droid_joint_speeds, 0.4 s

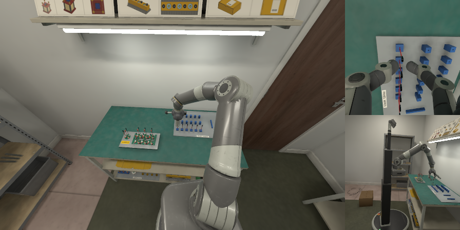R joints 27 48 41 100 -64 49 40, 666 19 136, 16 -4 -99, 96 -21 17, 13, tips 0 -19 176, 30 124 157, 0 17 178, -30 124 157. Torso joints 826. Base. Head -7 46. Camera 20 145 897, 69 -9 -72, -12 -99 0

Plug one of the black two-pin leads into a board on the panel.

[0.02, 0.02, 0.01, -0.02, 0.01, 0.01, -0.06, 0.91, 0.000, 0.000, 0.000, 0.000, 0.000, 0.000, 0.000, 0.000, 0.000, 0.000, 0.000, 0.000, 0.000, 0.000, 0.000, 0.000, 0.00, 0.00]
